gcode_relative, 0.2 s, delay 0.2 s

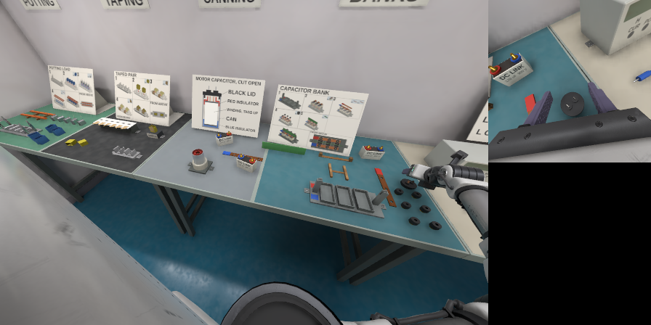R 976 -339 58, 76 -7 -64, -8 -100 1, 68. Base. Camera 242 42 535, 64 37 -67, 50 -87 0

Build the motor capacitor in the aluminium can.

G91 G1 X-3.7 Y2.3 Z-9.1
